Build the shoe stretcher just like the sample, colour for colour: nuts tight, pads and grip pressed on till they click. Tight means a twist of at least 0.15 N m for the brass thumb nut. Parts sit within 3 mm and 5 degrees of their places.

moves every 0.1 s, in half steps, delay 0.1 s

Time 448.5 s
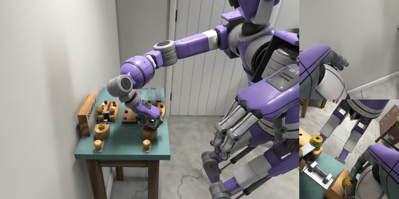C531 R499630411500600500599500486005t515532606i518561608m507544563r490543556e515571468 L542558317501600500598499518096t515512623i521394624m504394625r487393622e624554308

R500504500499560498500
R500506500499546498500
R500500500500486500500t509520488
hold
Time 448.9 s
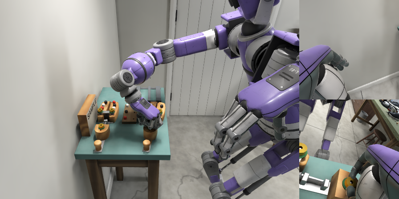C531 R499630411499600500594501466005t514532606i518561608m507544563r490543556e515572475 L542558317501600500598499518096t515512623i521394624m504394625r487393622e624554308

hold
R500500500
hold
Rt505513494i503488494
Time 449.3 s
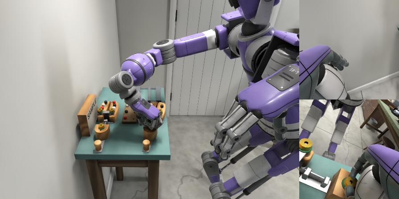C531 R499630411499600500596501471005t516532606i518561608m507544563r490543556e515572473 L542558317501600500598499518096t515512623i521394624m504394625r487393622e624554308

Rt501502499i500497499
Rt500499500i499500500
Rt500498500i499501500
Rt500497501i500501500
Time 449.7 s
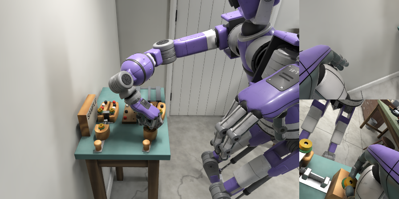C531 R499630411500600500596500471008t516530607i518562609m507544563r490543556e515572473 L542558317501600500598499518096t515512623i521394624m504394625r487393622e624554308

Rt500497501i500502500
Rt500495500i499504499
Rt500497499i499504499
Rt500500499m500500502r500499502
Rt501501500m500499506r500499505
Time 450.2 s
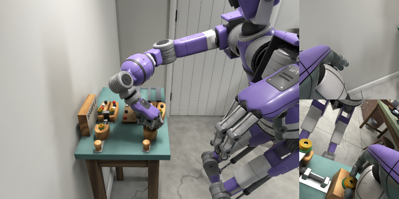C531 R499630411500600500596500471015t516526607i517567608m507544563r490543556e515572473 L542558317501600500598499518096t515512623i521394624m504394625r487393622e624554308

R500494500t501501500m500500506r500497506
R500480504500498500500m500500506r500498506
R493470520500488500500i500499500m500500505r500499505
R480478552501472497500m500499504
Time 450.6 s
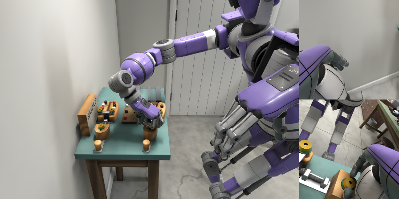C531 R499627411500600500596500472013t517527607i517567608m507544570r490540563e514570474 L542558317501600500598499518096t515512623i521394624m504394625r487393622e624554308

R469488580501458497500m500500503r500500502
R464494600503448497500e494470516
R464494604503444497500e492454516
R463492602502444495500e496452517
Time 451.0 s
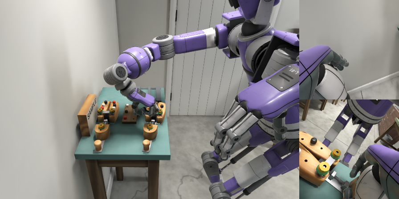C531 R492624429502600501600498504013t517527606i517566608m507544574r490540566e513564477 L542558317501600500598499518096t515512623i521394624m504394625r487393622e624554308

R462492605502442495500e497458519
R462494605500442496500e499458522
R464504600501446497500e500470526
R471528580501456497500e501496517
